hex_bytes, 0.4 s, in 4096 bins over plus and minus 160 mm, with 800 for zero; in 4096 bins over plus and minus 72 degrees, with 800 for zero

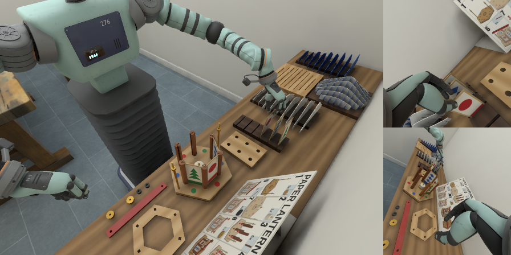R -289 398 172, 0 100 0, 100 0 8, 16, tips 13 20 104, 13 60 105, 5 36 62. L 282 527 556, 0 100 0, -72 0 70, 13, tips 13 -27 105, 18 -52 106, 4 -52 105. Base. Camera 689, -5 74 67, 100 7 0

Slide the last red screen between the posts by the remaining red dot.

800800800800800800CDD80080080080080080080080080080B8008547F0801800D6C800800800800800800800800800800800800
